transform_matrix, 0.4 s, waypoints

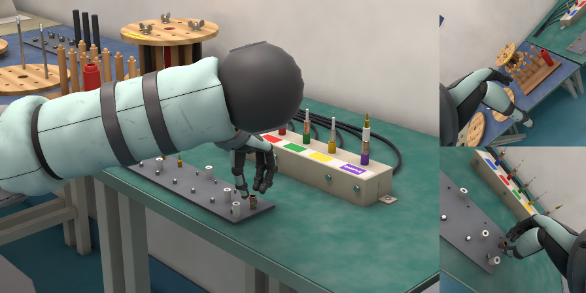R 538 -191 44, 0 0 -100, 100 -1 0, 18, tips 12 24 105, 20 55 106, 6 55 105. L 373 466 290, 0 0 -100, -100 0 0, 81, tips 13 10 103, 18 -89 104, 3 -90 105. Base. Camera -185 -946 544, 61 70 -38, 75 -66 -2
right matrix: 0.007 1.000 0.003 0.538 1.000 -0.007 -0.001 -0.191 -0.001 0.003 -1.000 0.044; gripper: 0.018; thumb: 0.012 0.024 0.105; index: 0.020 0.055 0.106; middle: 0.006 0.055 0.105
left matrix: 0.000 -1.000 -0.002 0.373 -1.000 0.000 -0.002 0.466 0.002 0.002 -1.000 0.290; gripper: 0.081; thumb: 0.013 0.010 0.103; index: 0.018 -0.089 0.104; middle: 0.003 -0.090 0.105
base: 0.000 0.000 0.000

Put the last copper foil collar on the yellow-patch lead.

right matrix: 0.006 1.000 0.003 0.538 1.000 -0.006 -0.001 -0.191 -0.001 0.003 -1.000 0.032; thumb: 0.012 0.025 0.104; index: 0.020 0.054 0.106; middle: 0.006 0.054 0.105
left matrix: 0.000 -1.000 -0.001 0.373 -1.000 0.000 -0.001 0.466 0.001 0.001 -1.000 0.290
